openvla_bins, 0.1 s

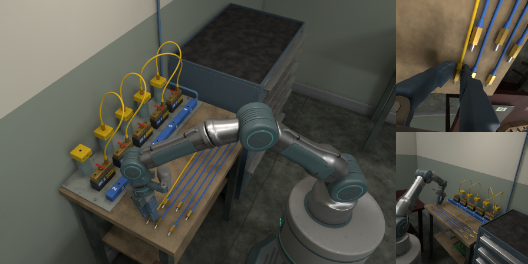R -152 289 1184, 16 78 61, 86 19 -47, 17. Base. Camera 1051, 3 -71 -70

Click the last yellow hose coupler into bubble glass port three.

128 127 127 127 130 126 77 128 128 128
